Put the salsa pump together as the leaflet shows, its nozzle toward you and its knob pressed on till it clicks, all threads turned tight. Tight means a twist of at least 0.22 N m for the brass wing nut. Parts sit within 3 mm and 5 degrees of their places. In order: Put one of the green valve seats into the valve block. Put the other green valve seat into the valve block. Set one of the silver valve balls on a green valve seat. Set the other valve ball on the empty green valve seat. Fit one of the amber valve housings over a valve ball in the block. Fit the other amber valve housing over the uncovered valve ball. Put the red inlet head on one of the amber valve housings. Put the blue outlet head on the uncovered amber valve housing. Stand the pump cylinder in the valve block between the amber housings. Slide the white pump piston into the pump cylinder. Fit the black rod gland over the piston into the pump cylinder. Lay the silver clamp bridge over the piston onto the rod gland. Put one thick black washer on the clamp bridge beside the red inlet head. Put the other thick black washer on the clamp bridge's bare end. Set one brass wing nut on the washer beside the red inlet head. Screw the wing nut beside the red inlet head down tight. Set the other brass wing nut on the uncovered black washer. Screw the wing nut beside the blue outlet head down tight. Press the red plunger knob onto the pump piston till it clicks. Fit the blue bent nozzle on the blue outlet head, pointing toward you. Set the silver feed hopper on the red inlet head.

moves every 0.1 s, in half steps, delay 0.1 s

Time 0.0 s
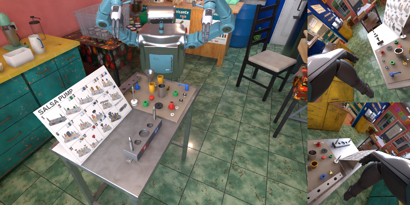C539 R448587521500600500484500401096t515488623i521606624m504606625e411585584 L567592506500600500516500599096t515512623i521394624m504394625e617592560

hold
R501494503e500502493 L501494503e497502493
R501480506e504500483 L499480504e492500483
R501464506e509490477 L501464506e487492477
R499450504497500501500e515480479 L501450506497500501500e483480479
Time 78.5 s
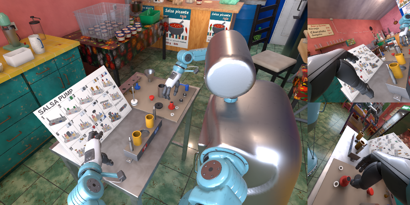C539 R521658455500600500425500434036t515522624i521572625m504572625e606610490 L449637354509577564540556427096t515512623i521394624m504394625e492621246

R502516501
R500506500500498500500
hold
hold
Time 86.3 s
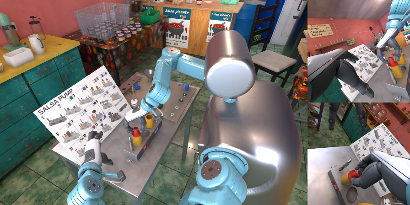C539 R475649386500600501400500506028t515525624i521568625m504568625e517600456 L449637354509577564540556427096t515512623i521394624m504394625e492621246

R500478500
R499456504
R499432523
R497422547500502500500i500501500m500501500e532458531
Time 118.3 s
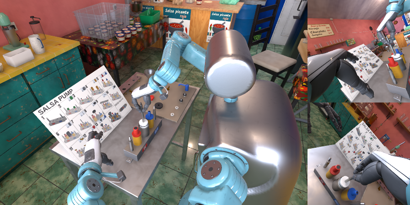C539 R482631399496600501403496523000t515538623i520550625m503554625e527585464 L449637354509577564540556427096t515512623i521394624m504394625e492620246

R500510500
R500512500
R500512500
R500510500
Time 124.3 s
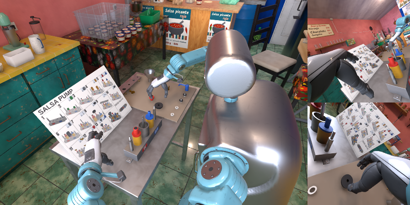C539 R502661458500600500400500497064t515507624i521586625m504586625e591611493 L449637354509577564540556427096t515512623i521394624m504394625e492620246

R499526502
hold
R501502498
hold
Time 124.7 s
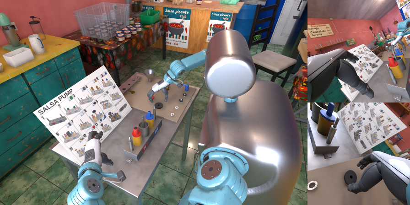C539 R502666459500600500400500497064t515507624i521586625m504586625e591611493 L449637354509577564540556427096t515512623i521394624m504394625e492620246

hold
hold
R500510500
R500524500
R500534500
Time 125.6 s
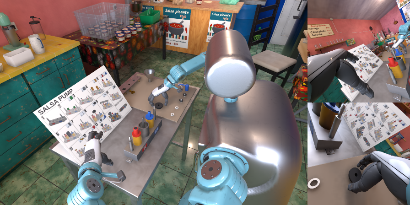C539 R502674459501600500400501497054t515512624i521580625m504581625e590614493 L449637354509577564540556427096t515512623i521394624m504394625e492620246

R500502500t500504500i500495500m500495500
Ri500499500m500501500
R500502500t501510498i500495499m500499499
Rt501518497i500490499m501496499
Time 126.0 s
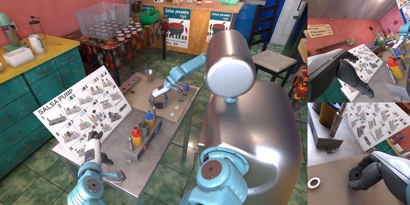C539 R502675459500600500400500497045t515516625i521575625m504576625e589614493 L449637354509577564540556427096t515512623i521394624m504394625e492620246

Rt501519497i500488498m501494499
Rt501520496i500486497m500492498
Rm500491498
R500496500
R500478500t501520496
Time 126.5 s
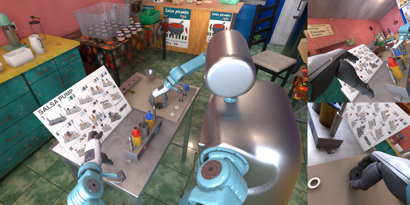C539 R502675459500600500400500497043t515517624i522574625m504575625e589614493 L449637354509577564540556427096t515512623i521394624m504394625e492620246

R499452497
R496424488
R491404477500502500500
R485400458500506500500e459468503
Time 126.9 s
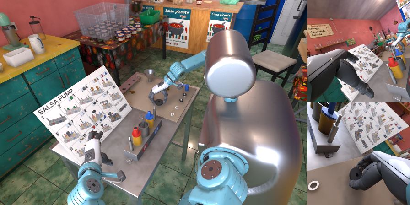C539 R501663457500600500400500498043t515517624i522574625m504575625e589611494 L449637354509577564540556427096t515512623i521394624m504394625e492620246

R479406442500508500500e436462502
R473420426500510500500e415456497
R471434415500510500500
R468446405500512500500
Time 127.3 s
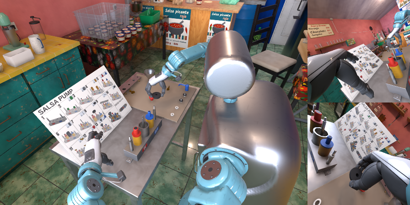C539 R497644444500600500400500504043t515517624i522574625m504575625e572602493 L449637354509577564540556427096t515512623i521394624m504394625e492621246

R466454401500512500500
R464460400500512500500e383444452
R465462399499512502500
R466466397499512502500
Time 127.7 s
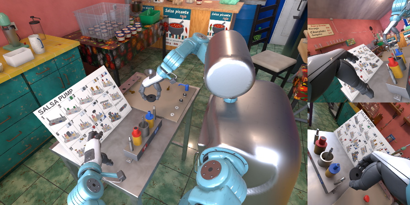C539 R490635423500600501401500513043t515517624i522574625m504575625e547590483 L449637354509577563540556427096t515512623i521394624m504394625e492620246

R465474399500512500500
R467492410500512500500
R476508425499510502500e439482434
R486520457e465494459
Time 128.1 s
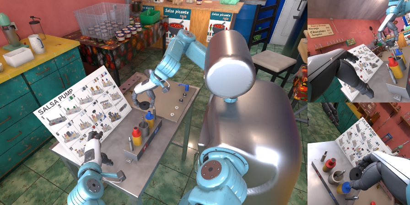C539 R483631403500600500402500522043t515517624i522574625m504575625e529584466 L449638354509577563540556427096t515512623i521394624m504394625e492620246

R496524485
R500518500
hold
R500500500
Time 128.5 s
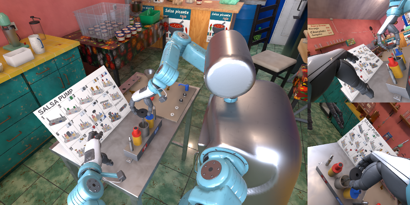C539 R482635399499600500403499523043t515517624i522574625m504575625e527585464 L449637355509577564540556427096t515512623i521394624m504394625e492620246

hold
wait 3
R500502500
R500504500
R500506500
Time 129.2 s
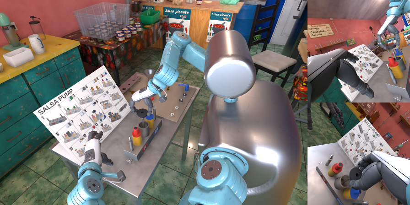C539 R482635399499600500403499523043t515517624i522574625m504575625e527585464 L449637354509577564540556427096t515512623i521394624m504394625e492620246

R500506500
R500508500
R498510499
R498510499
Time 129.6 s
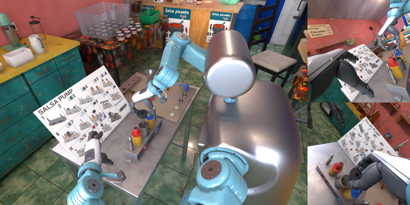C539 R482637399499600500403499523043t515517624i522574625m504575625e527586464 L449637354509577564540556427096t515512623i521394624m504394625e492620246

R500510500
R502512501
R500512500
R500512500
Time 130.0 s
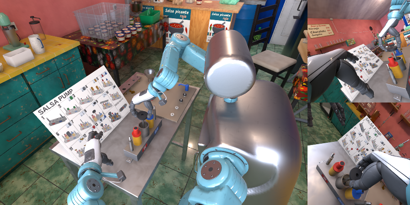C539 R482639399499600500403499523043t515517624i522574625m504575625e526587465 L449637354509577564540556427096t515512623i521394624m504394625e492620246

R500510500
R500510500
R500510500
R500512500t502521496i498487498
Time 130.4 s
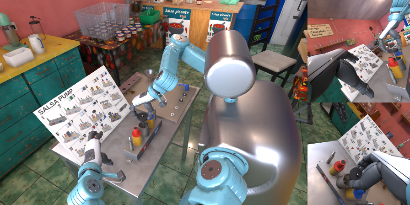C539 R482641399499600500403499523043t515517624i522574625m504575625e526589465 L449637354509577564540556427096t515512623i521394624m504394625e492620246

R500512500
R500512500
R500512500
R500510500
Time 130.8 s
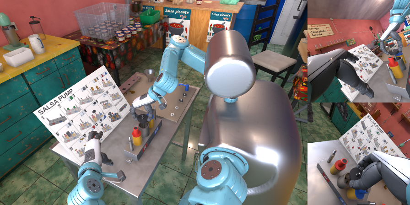C539 R482644399499600500403499523043t516517624i520574626m504575625e525590465 L449637354509577564540556427096t515512623i521394624m504394625e492620246

R500510500
R500510500
R500512500
R500512500
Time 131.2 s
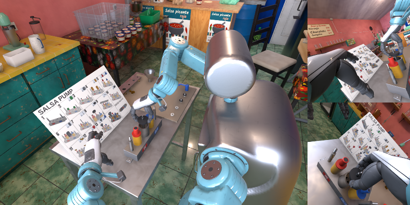C539 R482646399499600500403499523043t516517624i520574626m504575625e525592465 L449637354509577564540556427096t515512623i521394624m504394625e492620246

R500512500
R500510500
R500510500
R500512500
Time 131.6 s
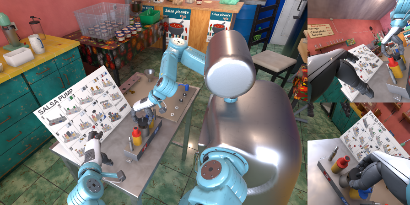C539 R482648399499600500403499523043t516517624i520574626m504575625e524593465 L449637354509577564540556427096t515512623i521394624m504394625e492620246

R500512500t500521496i500487497m501493499
R500510500
R501510498
R501512498e498500499
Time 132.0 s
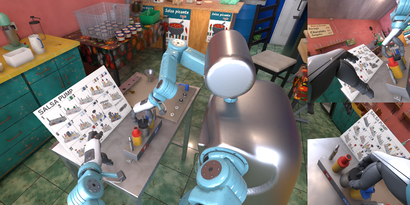C539 R481651399499600500403499523043t515517624i521574625m504575626e524594465 L449637354509577564540556427096t515512623i521394624m504394625e492620246

R500512500
R498510499
R499508497
hold
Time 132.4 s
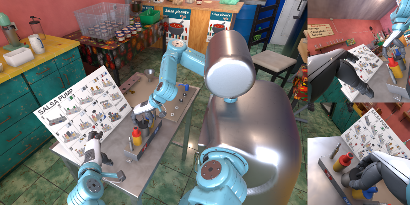C539 R481653399499600500403499523043t515517624i521574625m504575626e523595464 L449637354509577564540556427096t515512623i521394624m504394625e492621246

hold
Rt501515497i500490498m500494498
Rt500505500i500497500m500498500
Rt500499500i500501500m500501500
Rt500499500
Rt500499500i500502500m500502500
Rt500498500i500502500m500503500
Rt500495500i500507500m500506500
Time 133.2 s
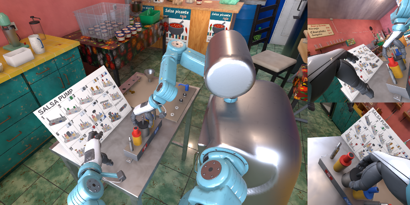C539 R481654399499600500403499523048t515514625i521576626m504578626e523595464 L449637354509577564540556427096t515512623i521394624m504394625e492621246

Rt501494500i500507500m500506500
Rt501497500
hold
R500496500
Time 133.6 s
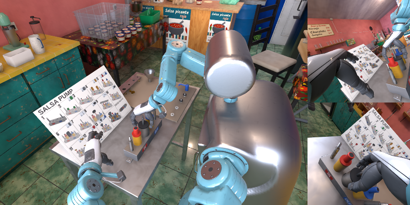C539 R482654399499600500403499523059t515510625i521583626m504583626e523595464 L449637354509577564540556427096t515512623i521394624m504394625e492621246

R500480500
R498460506
R493438524500502500500
R486430549500504500500t500499500i500502500m500501500
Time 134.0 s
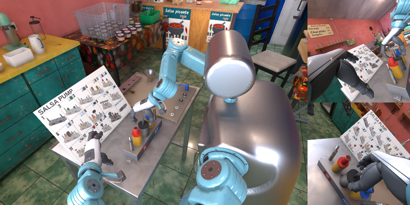C539 R481646401499600500403499523059t515510624i521583626m504583626e526591466 L449637354509577564540556427096t515512623i521394624m504394625e492621246

R481454577498506499500
R476486595498506499500e559502555
R473504603500506500500e557514551
R473510603502506501500e555520547
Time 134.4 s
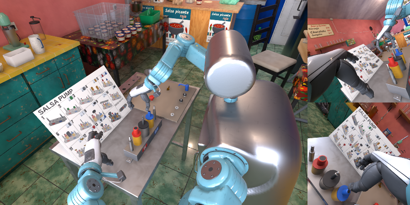C539 R476640419500600499404500527061t515509625i521585626m504584626e537591477 L449637354509577564540556427096t515512623i521394624m504394625e492620246

R475514604500506500500
R475514604500506500500
R475512604502508501500
R473512603502508501500
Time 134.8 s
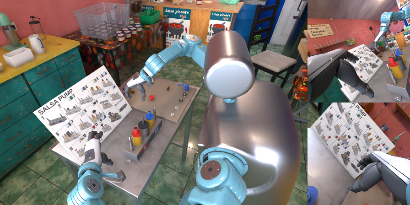C539 R471643441500600499405500532061t515509625i521585626m504584626e548597485 L449637354509577564540556427096t515512623i521394624m504394625e492621246

R473514603501506498500
R473512603500506500500e527512514
R473512603502508501500e522508510
R475512604502508501500e514512507
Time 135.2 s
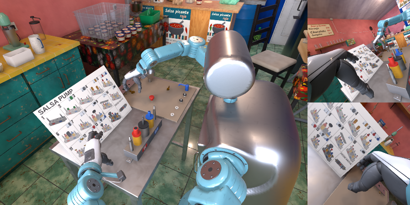C539 R465645463500600500407500537061t515509625i521585626m504584626e553600488 L449637354509577564540556427096t515512623i521394624m504394625e492621246

R473514603500506500500e507514505
R473512603500506500500e503512502
R474512601502506501500e496512499
R474512601502508501500e486510495
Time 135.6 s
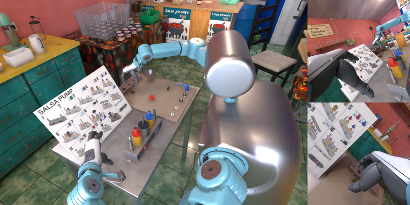C539 R459648485500600500409501541061t515509625i521585626m504584626e554602488 L449637354509577564540556427096t515512623i521394624m504394625e492620246

R473514603502508501500e481510492
R473514603502506501500e469512489
R475528597502506501500e460518485
R477544586502506501500
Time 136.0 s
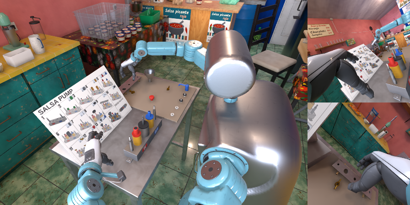C539 R454651504500600500411500545061t515509625i521585626m504584626e549604487 L449638354509577564540556427096t515512623i521394624m504394625e492621246

R485558560502504501500
R492564533
R495550514500502500500
R499532504
